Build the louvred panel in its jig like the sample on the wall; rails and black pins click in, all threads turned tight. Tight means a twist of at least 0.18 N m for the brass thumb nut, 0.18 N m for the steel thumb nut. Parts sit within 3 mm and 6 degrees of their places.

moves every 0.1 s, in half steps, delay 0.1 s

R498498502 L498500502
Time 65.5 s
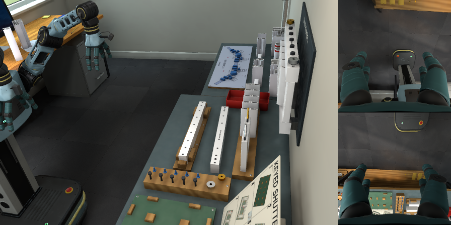C534 R356635465500600500525500597112t519434631i519566631m481566631r481434631e287605443 L410631558500600500475500403112t519566631i519434631m481434631r481566631e349610590

B502501500
B506502500
R500500502 B512504499
B519507499
B525509499
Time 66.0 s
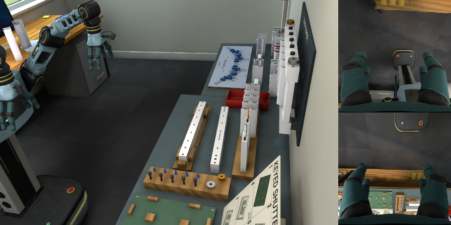C534 R359635465500600500525500597112t519434631i519566631m481566631r481434631e290605443 L413631558500600500475500403112t519566631i519434631m481434631r481566631e352610590

B531511499
B536513498
B541515497
B545517497
B549518498
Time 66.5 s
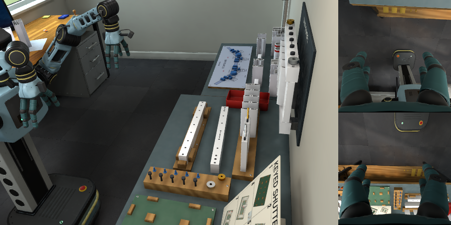C534 R378635467500600500525500597112t519434631i519566631m481566631r481434631e307605445 L433631559500600500475500403112t519566631i519434631m481434631r481566631e370610591

B553519498
B556520497
B558521497
B560522497
B561522497
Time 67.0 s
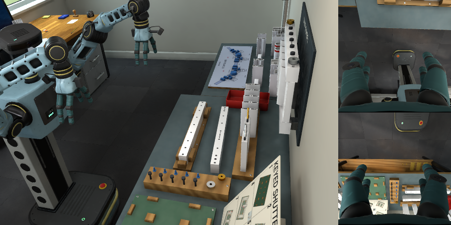C534 R409635469500600500526500596112t519434631i519566631m481566631r481434631e337605447 L465632560500600500474500404112t519566631i519434631m481434631r481566631e401610594

B561523497
B561522497
B560522497
B559521497
B556521497
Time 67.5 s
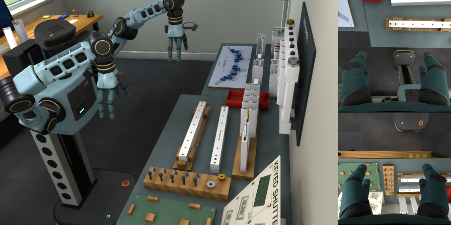C534 R443635470500600500527500596112t519434631i519566631m481566631r481434631e370605450 L500632561500600500473500404112t519566631i519434631m481434631r481566631e436610596

B554519497
B550518497
B546517497
B542516498
L494498502 B537513498
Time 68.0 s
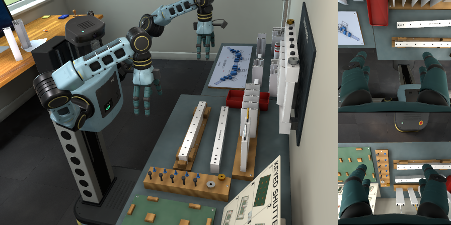C534 R471635471500600500529500596112t519434631i519566631m481566631r481434631e399605452 L529632562500600500471500404112t519566631i519434631m481434631r481566631e467610597

B531511498
B526509499
B520508499
B514505499
B508503500
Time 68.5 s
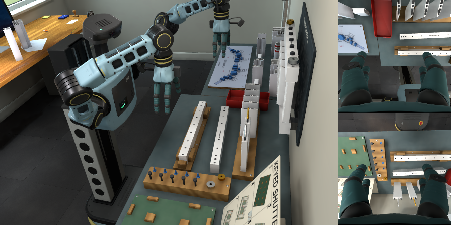C534 R486635472500600500529500596112t519434631i519566631m481566631r481434631e415605453 L545631562500600500471500404112t519566631i519434631m481434631r481566631e484609598

hold
hold
hold
hold
hold
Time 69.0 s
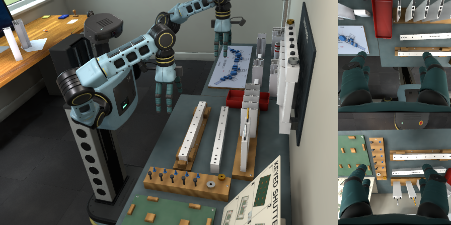C534 R487635472500600500529500596112t519434631i519566631m481566631r481434631e418605453 L545631562500600500471500404112t519566631i519434631m481434631r481566631e486609598

hold
hold
hold
R498496502 L498498502
R498490502e504490500 L498490502e502494496
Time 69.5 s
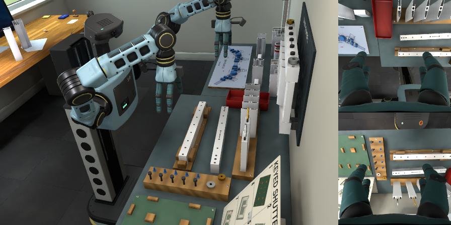C534 R487635472500600500529500596112t519434631i519566631m481566631r481434631e418605453 L546631562500600500471500404112t519566631i519434631m481434631r481566631e486610597

R498476502e504478500 L498478502e502480498
R498462502e502462500 L498462502e502464498
R498446502e504450502 L496446502e504456494
R498434502e506444504 L496434502e506456484
R498434502e506444504 L498436502e506454484
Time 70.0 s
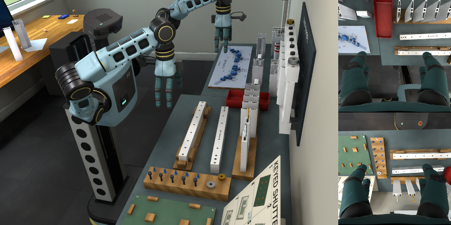C534 R488628472500600500529500596112t519434631i519566631m481566631r481434631e418601453 L546625562500600500471500404112t519566631i519434631m481434631r481566631e486605597

R498440500e504444502 L498440502e504452488
R498444500e502444502 L498444502e504450494
R498444502e502444502 L498444502e502448496
R498442502e504444502 L498444502e502448496
R498444502e504446500 L498446502e502446498
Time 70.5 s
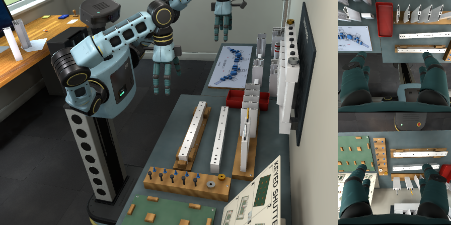C534 R488616472500600500529500596112t519434631i519566631m481566631r481434631e418589453 L546613562500600500471500404112t519566631i519434631m481434631r481566631e487595595

R498446502e504446500 L496446502e502446500
R498446502e504446500 L496446502e502448498
R498446502e504446500 L496446502e502450498
R498446502e502446500 L498446502e502450498
R498444502e504444500 L498446502e504448496
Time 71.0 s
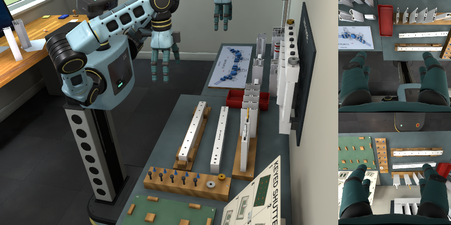C534 R488605472500600500529500596112t519434631i519566631m481566631r481434631e418578453 L546602562500600500471500404112t519566631i519434631m481434631r481566631e487584596

R498444502e504444500 L498444502e502448498
R498442502e504444500 L496444502e502446498
R498448502e502446498 L496450502e500444504
R498458502e500450496 L496460502e498442512
R498474502e500464496 L498474502e500460510
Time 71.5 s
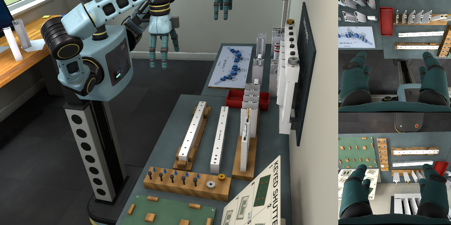C534 R488595472500600500529500596112t519434631i519566631m481566631r481434631e418567453 L546591562500600500471500404112t519566631i519434631m481434631r481566631e487572596

hold
hold
hold
L496498502
hold
hold
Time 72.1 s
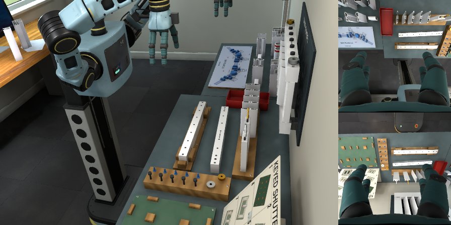C534 R488592472500600500529500596112t519434631i519566631m481566631r481434631e418563453 L546589562500600500471500404112t519566631i519434631m481434631r481566631e486567598

R490524498500486500500t500507500i500493500m500493500r500507500e502520476 L494508514500482500500t500493500i500507500m500507500r500493500
R484552494500470500500t500512500i500488500m500488500r500512500e501546450 L494520524500462500500t500488500i500512500m500512500r500488500e501496544
R474588488500450500500t500511500e493568428 L493534538500436500500t500488500i500512500m500512500r500488500e505500572
R468614484500436500500t500511499i500489499m500489499r500511499 L491542546500418500500t500489500i500511500m500511500r500489500e505502584
R464630483500428500500t500511500i500489500m500489500r500511500 L491548552500406500500t500489500i500511500m500511500r500489500e503506588
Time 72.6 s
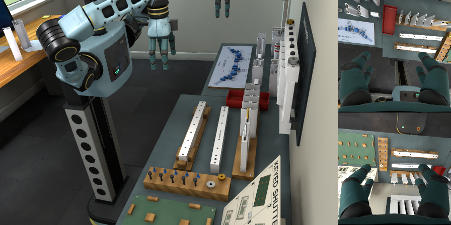C534 R486599471500600500516500599095t519445631i519556632m481556632r481444632e417568447 L545592565500600501488500401095t519555631i519444631m481444631r481556631e486566603

R460638483500422500500t500511500i500489500m500489500r500511500 L489550554500400500500t500489500i500511500m500511500r500489500e501510586
R458640483500420500500t500512500i500488500m500488500r500512500 L487552556500398500500t500489500i500511500m500511500r500489500e499514580
R458640483500420500500t500512500i500489500m500489500r500511500 L489552556500396500500t500489500i500511500m500511500r500489500e499518576
R460642481500420500500t500512500i500489500m500489500r500511500e469592454 L489552556500396500500t500489500i500511500m500511500r500489500e497520572
R460642481500420500500t500512500i500488500m500488500r500512500e471596460 L489554556500396500500t500488500i500511500m500511500r500489500e499528570
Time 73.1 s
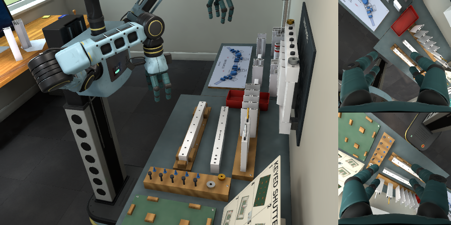C534 R479627467500600500464500593063t519462631i519541631m481541631r481459631e411584433 L544602575500600500553500415064t519539631i519459631m481459631r481541631e486567621

R460642481500420500500t500512500i500488500m500488500r500512500 L489554556500396500500t500488500i500512500m500512500r500488500e499532568
R460640483500420500500t500512500i500488500m500488500r500512500 L489554556500396500500t500487500i500512500m500512500r500488500e499534564
R460640483500420500500t500511500i500487500m500487500r500513500e462588481 L491552556500398500500t500494500i500513500m500513500r500487500e497534560
R460640483500422500500t500506500i500488500m500488500r500512500e462584487 L491552558500398500500t500495499i500506499m500506499r500494499e497536558
R464636485500434500500t500504500i500494500m500494500r500506500e466572492 L489554556500398500500t500498500i500506500m500506500r500494500e497542556
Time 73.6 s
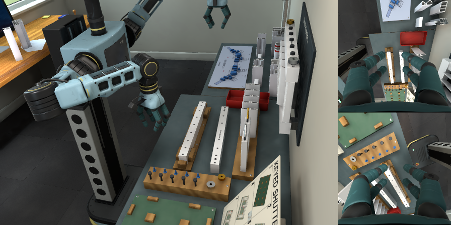C534 R471656463500600500420500560028t519480631i519524631m481524631r481476631e404603427 L542613586500600500596500471030t519522631i519475632m481475632r481525632e485573636

R472628488500448500500t500504499i500495499m500495499r500505499 L489554556500396500500t500492498i500509497m500509497r500491497e495542554
R482608492498466498500t500511496i500486494m500486494r500514494 L489554556500396502500t500499500i500502500m500502500r500499500e493542550
R488586498t500501500i500498500m500498500r500502500 L491554558500396502500r500499500e493544548
R494554500t500497501 L491554556500396502500i500498501r500502501e491546548
R496526502500498500500e504508500 L491552556502396500500e489550546
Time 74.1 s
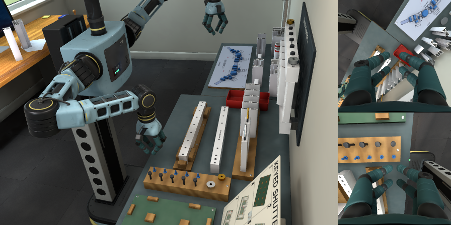C534 R466681461500600500404500529005t519489629i519511629m481511629r481489629e399613426 L541624597500600500591500541019t519518631i519482631m481482631r481518631e483582647

Ri500503501m500503501 L489552556502398500500
Rr500498500 L489548552502404500500
Ri500501500m500501500 L491540544500418500500e490540532
L494532534500438500500
L496520520500460500500
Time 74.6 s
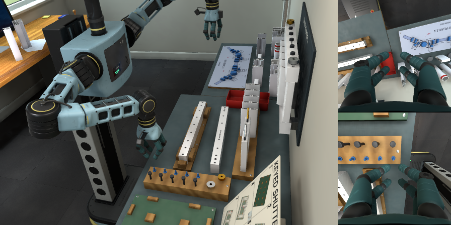C534 R466684461500600500404500528016t519484631i519516631m481516631r481484631e400614426 L539634608500600500544500590022t519519631i519481631m481481631r481519631e481591656

L496510510
hold
hold
hold
hold
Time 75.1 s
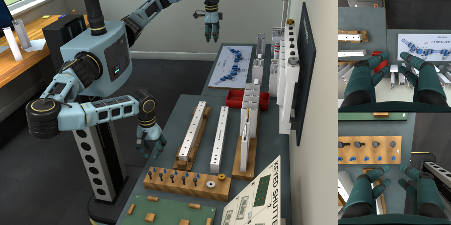C534 R466684461500600500404500528016t519484631i519516631m481516631r481484631e400614426 L539637611500600500528500596022t519519631i519481631m481481631r481519631e480594658

hold
hold
L496498502
hold
hold
L498498500
L498498500
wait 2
R498516500
R500536500
R500554500e516510496
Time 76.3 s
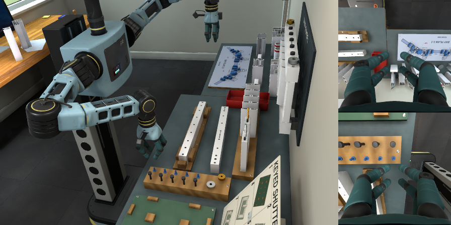C534 R466685461500600500404500528016t519484631i519516631m481516631r481484631e400614426 L539637611500600500528500596022t519519631i519481631m481481631r481519631e480594658

R500564500e518512496
R500560500e518512498
R500550500e518508498
R498532500e514504500
Re508502500
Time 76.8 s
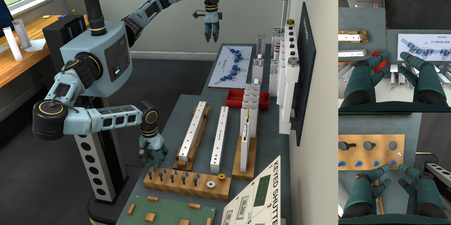C534 R467696461499600500404499528016t519484631i519516631m481516631r481484631e404616426 L539637611500600500528500596022t519519631i519481631m481481631r481519631e480594658

R498506502
hold
hold
hold
R500502500t500505500i500495500m500495500r500505500
R500504498
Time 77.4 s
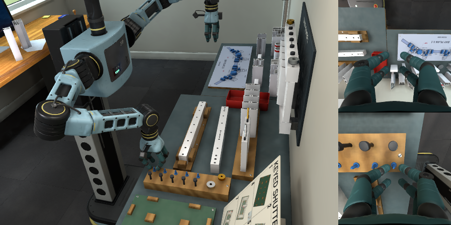C534 R467698461500600500404500528016t519484631i519516631m481516631r481484631e404616426 L539637611500600500528500596022t519519631i519481631m481481631r481519631e480594658

R500504498t500505500i500495500m500495500
Rt500505500i500495500m500495500r500505500
Rt500505500i500495500m500495500r500505500
Rt500503500i500499500m500495500r500505500
Rt500500499m500495500r500505500
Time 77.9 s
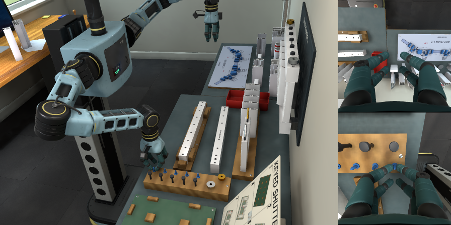C534 R467699461500600500404500528004t519490632i519510632m481509631r481490631e405616426 L539637611500600500528500596022t519519631i519481631m481481631r481519631e480594658

R498496500t500503499i500495498m500498499r500502499
R498474500t500507497i500489495m500493496r500507496
R500446504t500511496i500484493m500488493r500512494
R510422520t500511495i500483492m500487493r500513493
R521412542
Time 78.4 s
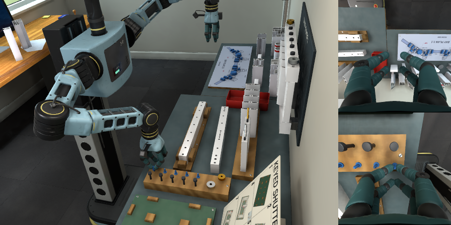C534 R467696461500600500404500528002t519492631i519509631m481506630r481494630e404616426 L539637611500600500528500596022t519519631i519481631m481481631r481519631e480594658

R539430573
R555456601500500500500i500484493
R564480619
R568492629
R568498633e651474558
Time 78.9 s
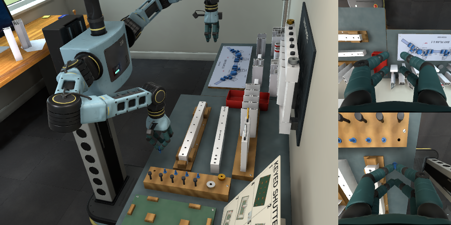C534 R475683475500600499404500528001t519492631i519509631m481505630r481494630e418610427 L539637611500600500528500596022t519519631i519481631m481481631r481519631e480594658

R568498633
R568498633
R568498633
R568500633
R568500633
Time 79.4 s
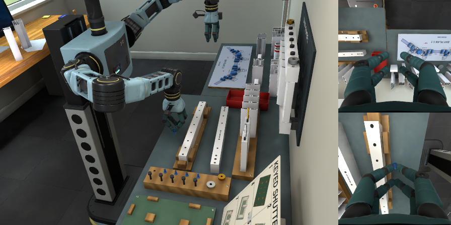C534 R490683501499600499404500528001t519492631i519509631m481505630r481494630e447607441 L539637611500600500528500596022t519519631i519481631m481481631r481519631e480594658

R568500631
R568498631
R568498631
R568498629
R566500625
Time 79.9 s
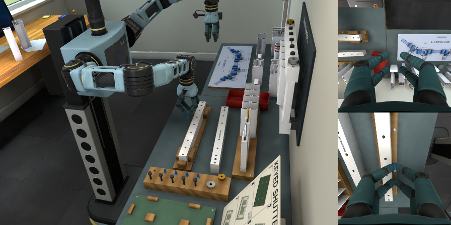C534 R504683527499600499404499528001t519492631i519509631m481505630r481494630e466609464 L539637611500600500528500596022t519519631i519481631m481481631r481519631e480594658

R560502613
R545512587
R529522558
R516520530
hold
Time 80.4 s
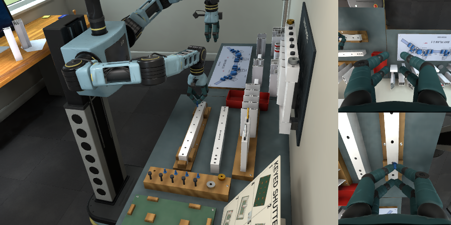C534 R515684548499600500404499528001t519492631i519509631m481505630r481494630e473614486 L539637611500600500528500596022t519519631i519481631m481481631r481519631e480594658

R502504502
hold
hold
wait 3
R498498496
hold
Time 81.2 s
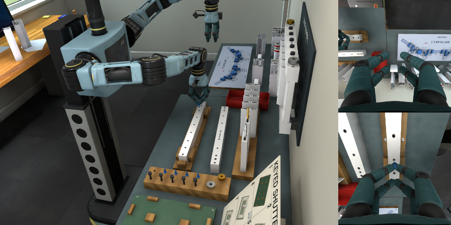C534 R516686550500600500404500528001t519492631i519509631m481505630r481494630e473615488 L539637611500600500528500596022t519519631i519481631m481481631r481519631e480594658

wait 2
R496500498
R496504498
R496508498
R498512498
R498514496
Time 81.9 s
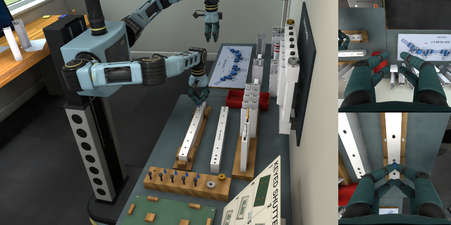C534 R516687549500600500404500528001t519492631i519509631m481505630r481494630e473615487 L539637611500600500528500596022t519519631i519481631m481481631r481519631e480594658

R498514496
R498514498
R498512498
R496512500
R496512498
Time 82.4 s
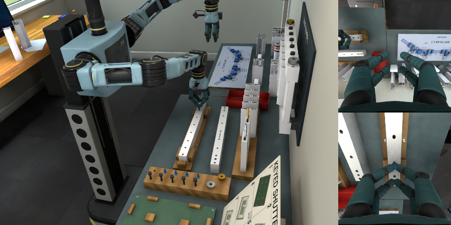C534 R516690549500600500404500528001t519492631i519509631m481505630r481494630e473616488 L539637611500600500528500596022t519519631i519481631m481481631r481519631e480594658

R496514498
R498514498t500509496i500483492
R498514500
R498514500
R498512500
